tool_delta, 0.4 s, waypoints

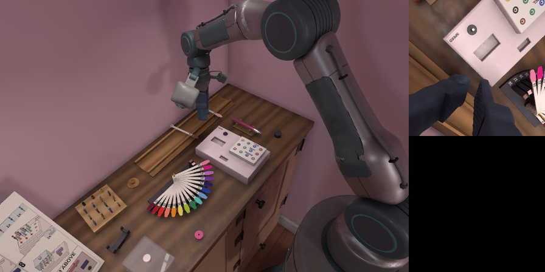R -42 637 695, 2 97 -25, -15 -24 -96, 11. Camera 768, -4 73 69, 100 6 0

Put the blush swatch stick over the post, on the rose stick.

R495379489502485542500
